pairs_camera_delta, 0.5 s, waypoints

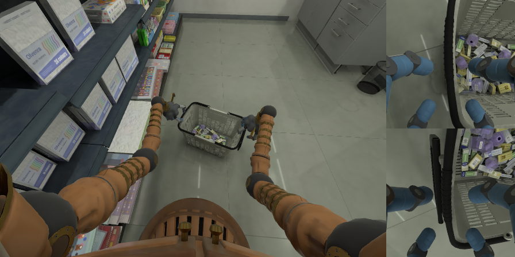R 380 17 1107, -12 37 92, -32 -89 32, 70, tips 0 -45 179, 45 0 179, 0 45 179, -45 0 179. L -111 -108 1204, 37 18 91, 82 -53 -23, 69, tips 0 45 179, 44 0 179, 0 -44 179, -44 0 179. Camera 1259, 0 -58 -82

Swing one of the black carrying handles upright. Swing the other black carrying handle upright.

R: position x=-1 y=+10 z=+23 grip=+1 thumb thumb_x=+0 thumb_y=+0 thumb_z=+0 index index_x=+0 index_y=+0 index_z=+0 middle middle_x=+0 middle_y=+0 middle_z=+0 ring ring_x=+0 ring_y=+0 ring_z=+0 | L: position x=+9 y=+6 z=+23 rotation rx=+0.1 ry=+0.0 rz=+0.0 grip=+1 thumb thumb_x=+0 thumb_y=+0 thumb_z=+0 index index_x=+0 index_y=+0 index_z=+0 middle middle_x=+0 middle_y=+0 middle_z=+0 ring ring_x=+0 ring_y=+0 ring_z=+0
